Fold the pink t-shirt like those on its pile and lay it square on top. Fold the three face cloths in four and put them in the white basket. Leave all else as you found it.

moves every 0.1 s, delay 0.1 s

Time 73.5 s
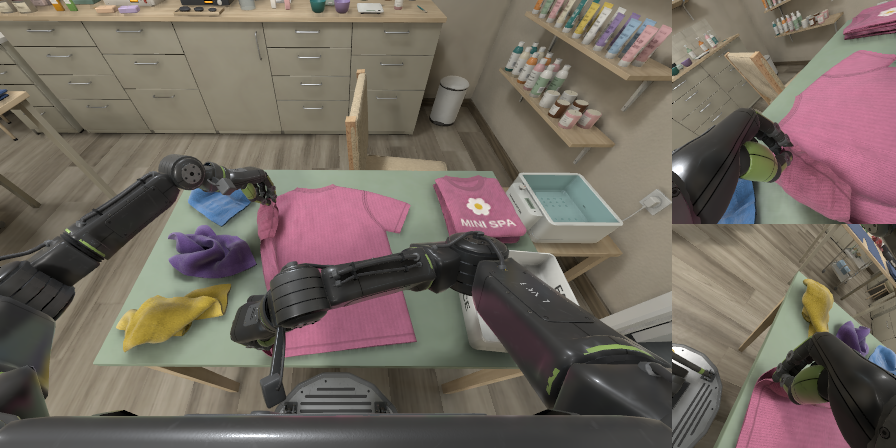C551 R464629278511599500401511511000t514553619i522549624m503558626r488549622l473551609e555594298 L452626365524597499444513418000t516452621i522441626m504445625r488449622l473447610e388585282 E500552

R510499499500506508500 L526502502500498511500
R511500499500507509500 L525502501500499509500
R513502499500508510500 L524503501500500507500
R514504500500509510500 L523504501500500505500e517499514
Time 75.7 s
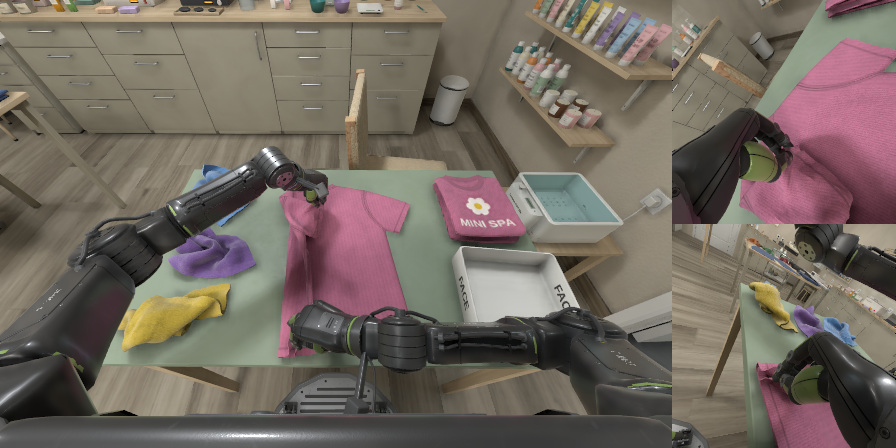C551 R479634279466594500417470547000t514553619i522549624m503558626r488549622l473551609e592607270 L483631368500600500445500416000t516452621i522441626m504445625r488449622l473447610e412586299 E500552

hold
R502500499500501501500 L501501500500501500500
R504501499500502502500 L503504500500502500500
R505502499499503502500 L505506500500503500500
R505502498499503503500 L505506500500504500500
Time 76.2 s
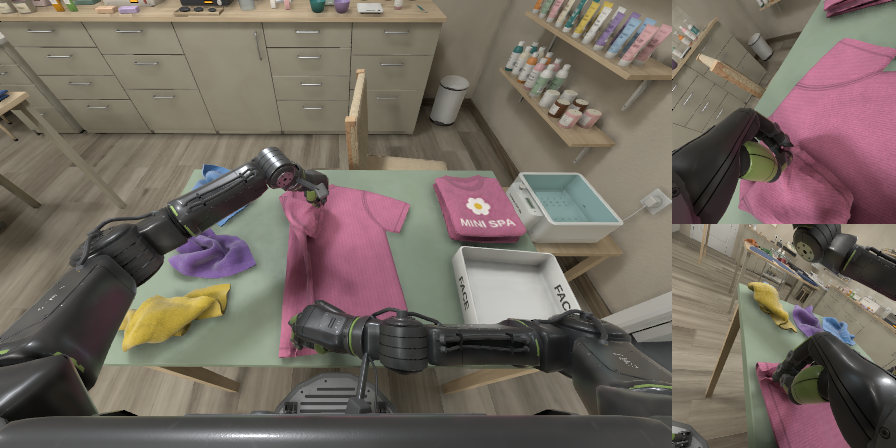C551 R480635279464593500418469548000t514553619i522549624m503558626r488549622l473551609e593607268 L484633369500600500444500417000t516452621i522441626m504445625r488449622l473447610e413587299 E500552

R505502498499503503500 L504506501500504500500
R506503499499503502500 L504506500501504500500
R505502499500503502500 L504505500501504500500
R504502499500503502500 L504504500500503500500
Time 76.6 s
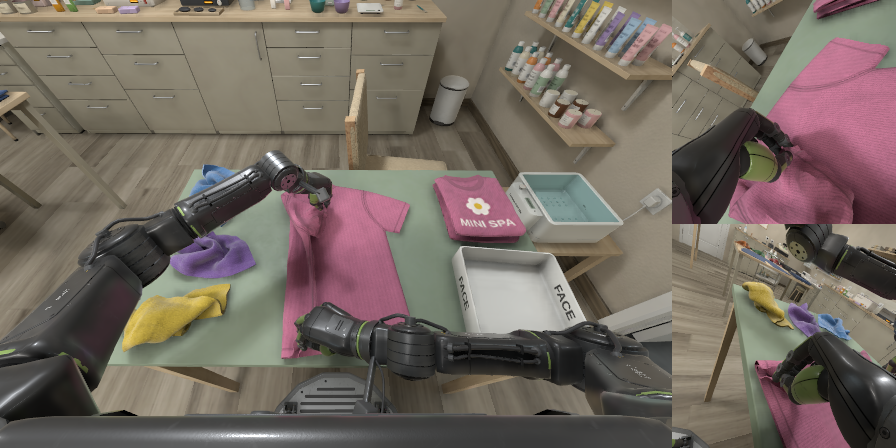C551 R482636279461592500422466552000t514553619i522549624m503558626r488549622l473551609e596608263 L486636369500600500439500421000t516452621i522441626m504445625r488449622l473447610e415587299 E500552

R502501499
hold
hold
hold
hold
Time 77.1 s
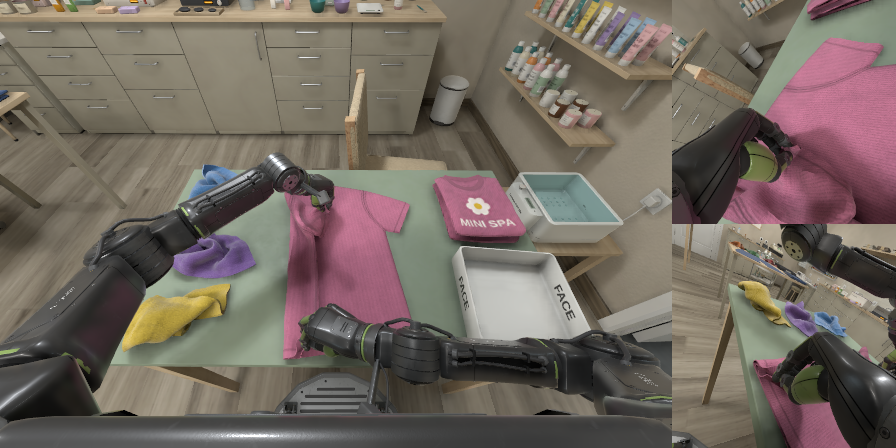C551 R483637279459591501424465554000t514553619i522549624m503558626r488549622l473551609e598608260 L487637369500600500437500422000t516452621i522441626m504445625r488449622l473447610e416588299 E500552

hold
L499500499
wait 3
Rt505517491 Lt503477488m500508496
Rt504508496i498494496m502493496r500504500l499504501 Lt502486493i498514494m500504497r500496500l499497500
Rt502489503i500507500m501501498r500507500l499511501 Lt500505500i498502498m500495499r500489500l500495500
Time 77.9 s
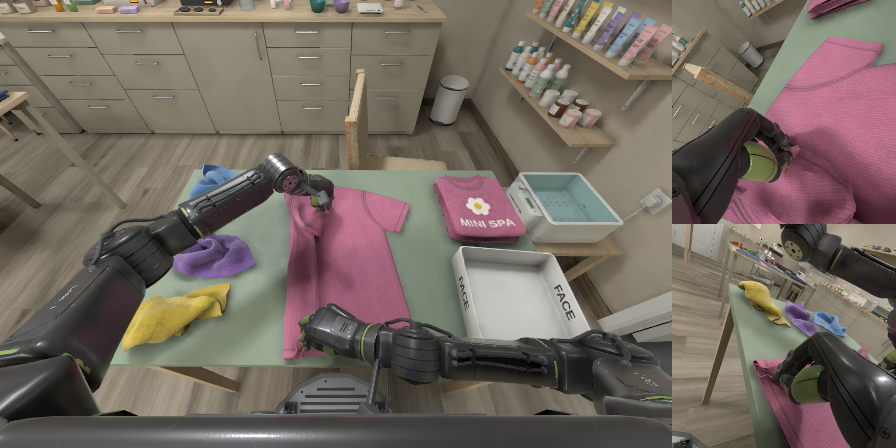C551 R483637279459591501424465554000t514553619i522549624m503558626r488549622l473551609e598608261 L487637369500600500437500422000t516452621i522441626m504445625r488449622l473447610e416588299 E500552

Rt501476505i499515501m501507499r500512500l500514500 Lt499518503i499494499m500490500r500490500l500487500
Rt502472506i500516502m501506499r500514500 Lt499521504i499493500m500490501r500488500l500491500
Rt504476505m500506500l501507500 Lt500519503i500492501l501494500
Rt501491501l500505500 Lt500507501i500497501l500495500
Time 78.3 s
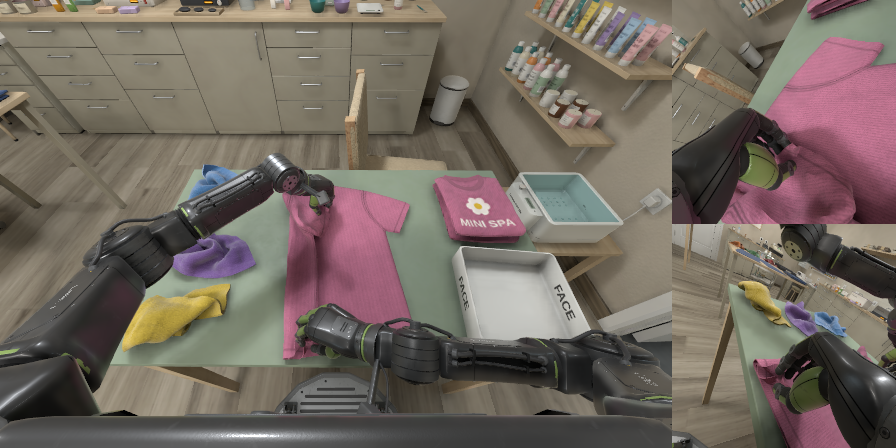C551 R483637279459591501424465554011t514536623i521561625m504564625r488561622l472564609e598608261 L487637369500600500437500422014t515466624i521437625m504437625r488438622l473436610e416588299 E500552

Rt500499500l500503500
hold
Lt500499500
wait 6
R500497499 L499497499
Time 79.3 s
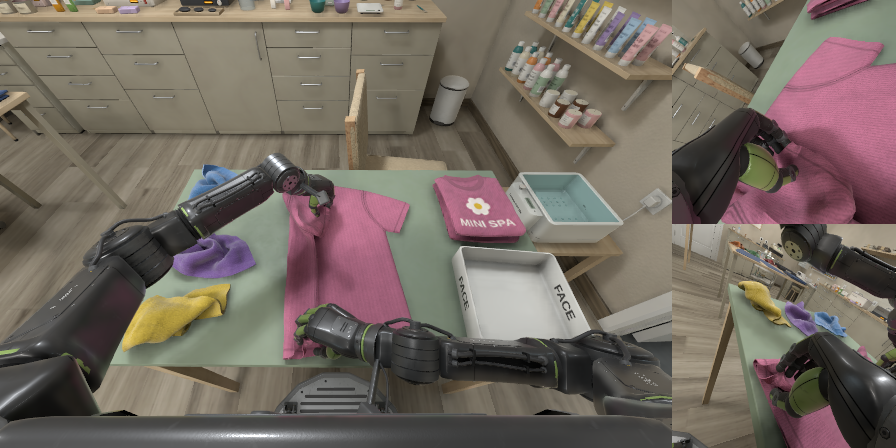C551 R483637279459591501424465554023t515528624i521566625m504566625r488567622l472568609e598608261 L487637369500600500437500422024t515472625i521434626m504434625r488434622l473432610e416588299 E500552

R500495499 L499494499
R501493500 L500492500
R501491500 L500491500
R502488501 L500489499
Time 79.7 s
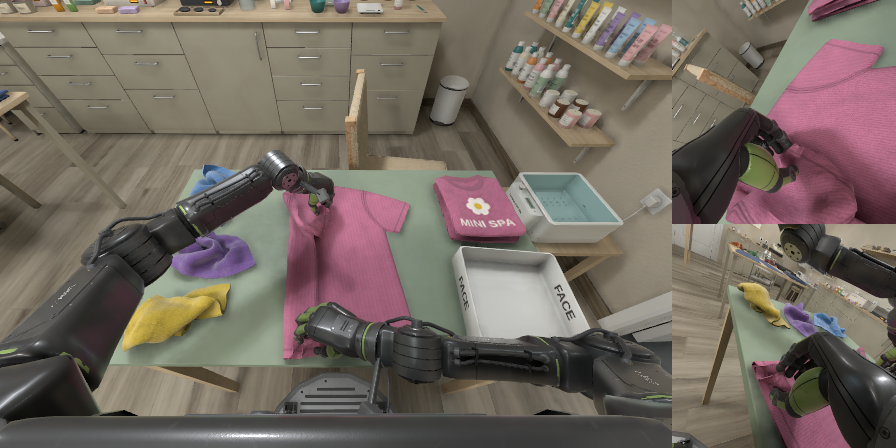C551 R483635279459591501424465554023t515528624i521566625m504566625r488567622l472568609e598607261 L487635369500600500437500422024t515472625i521434626m504434625r488434622l473432610e415587299 E500552

R503487501 L500486499
R505487502 L500485499
R506486502 L500484499
R507487503 L499484499500501500500
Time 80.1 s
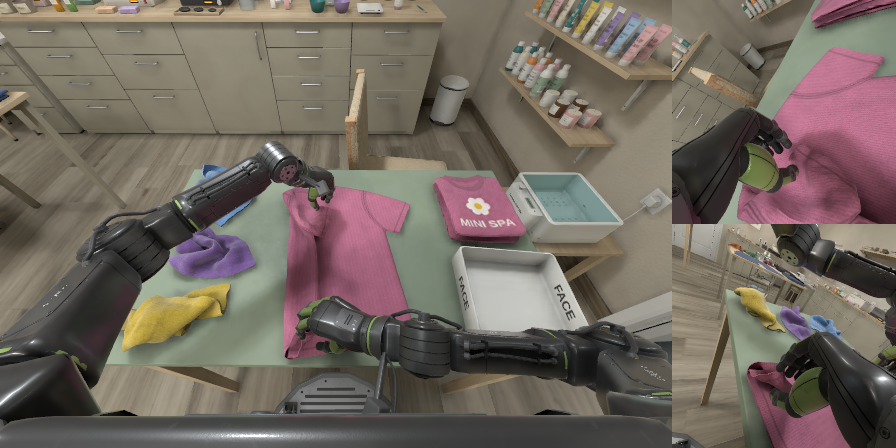C551 R485629280459591501424465554023t515528624i521566625m504566625r488567622l472568609e599605263 L487630369500600500437500422024t515472625i521434626m504434625r488434622l473432610e415585300 E500552

R507487505500501498500t500499500r500501500l500501500 L499484498500502500500t500501500i500499500r500499500l500499500
R510488510500501496500 L497484496500503500500
R512488514499501495500i500501500m500501500l500502500 L494483493500504500500m500499500r500499500
R516489520499501494500l500501500e510475518 L490483490500504500500r500499500e486490498
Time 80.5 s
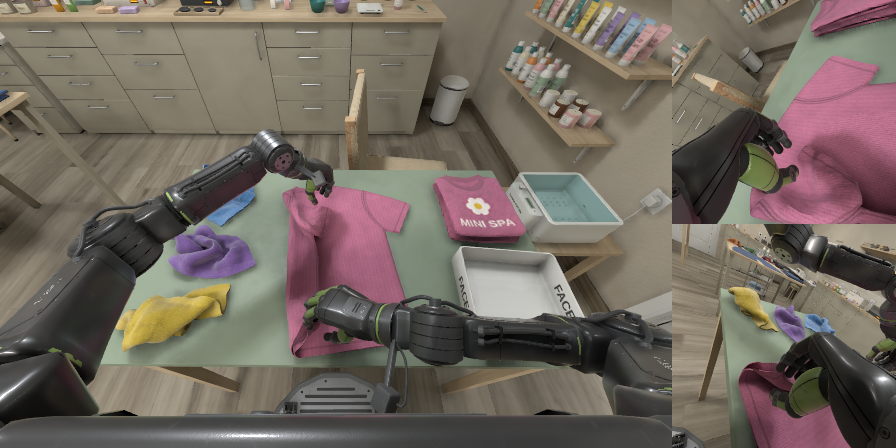C551 R488625283462592502423467555023t515527624i521566625m504566625r488567622l472569609e601601266 L486624369500600500435500424025t515473625i521434626m504434625r487433622l472431610e413583301 E500552

R519490526500501494500t500499500i500502500m500502500r500501500l500501500e513470516 L487483487500504500500t500501500i500499500m500498500r500499500l500499500
R521491530500501494500l500501500 L484482485500505500500m500499500
R523491533499501494500t500498500r500502500 L483482483500505500500t500502500i500498500m500499500r500499500l500498500
R524491536499501494500r500501500l500501500 L483483481500504500500m500499500r500499500
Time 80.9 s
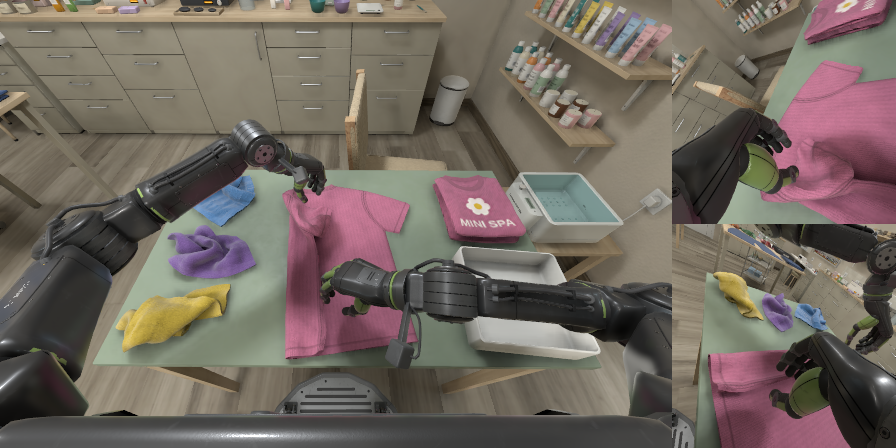C551 R498620295471596501421476557026t515526624i522568625m504568625r488568622l472570609e607589273 L480616363500600501429500429027t515474625i521432626m504432625r487432622l472430610e406579299 E500552

R525491537500501494500t500498500i499501500m500501500r500501500l500502500 L483485480499504500500r500498500
R526491537500502494500r500501500 L484486480499505500500m500499500
R526492537500502494500i500502500m500501500 L486487480500505500500t500501500i500499500m500499500l500499500
R525493535500501494500i500501500r500501500 L488488481500505500500m500499500
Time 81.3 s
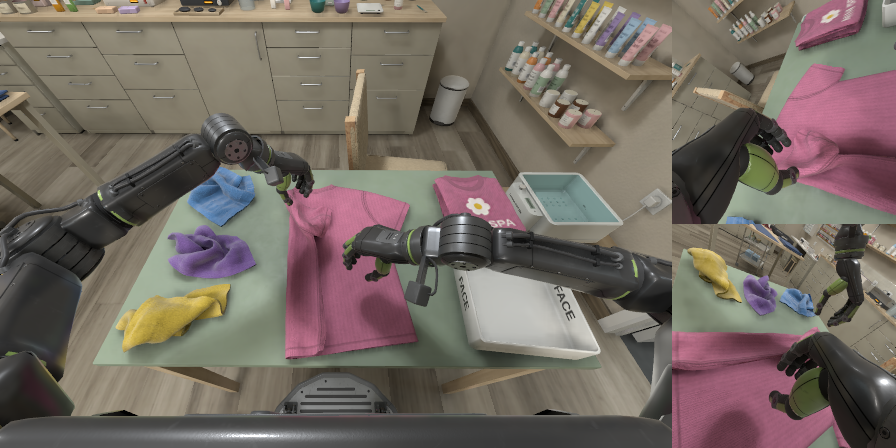C551 R510617312480598501421484559029t515525624i521569625m504569625r488570622l472572609e612577275 L473610355500600500425500434029t515475625i521431626m504431625r487430622l472429610e397577294 E500552

R523494532500501495500 L490489482499504500500
R523495531500501495500 L492491482499504500500
R523495530500500496500 L494492482500504500500
R523495529500500497500 L494492483500504500500
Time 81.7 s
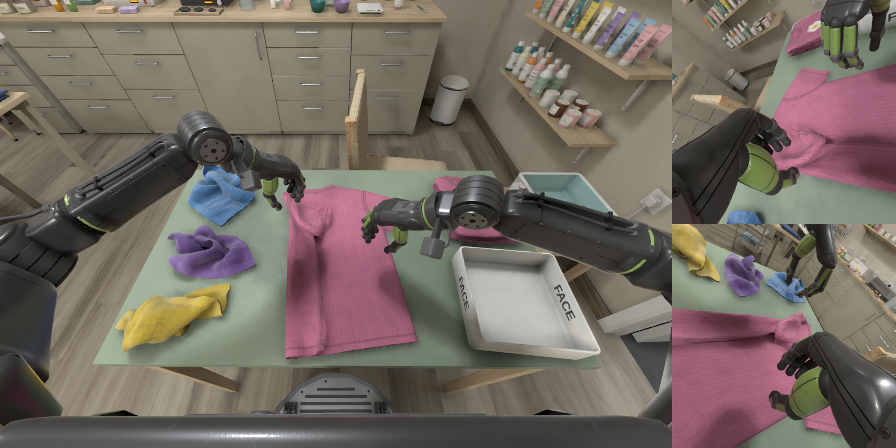C551 R521615326488599500420490559030t515524624i521570625m504569625r488570622l472572609e613571276 L468606347500600500421500439031t515476625i521430626m504430626r487430622l472428610e390575290 E500552

R523496529500500497500 L495492483500504500500
R523496530500500497500 L495493482500504500500
R522496530500500497500 L495494482499504500500
R522496529501500496500e496493508 L495494482499504500500
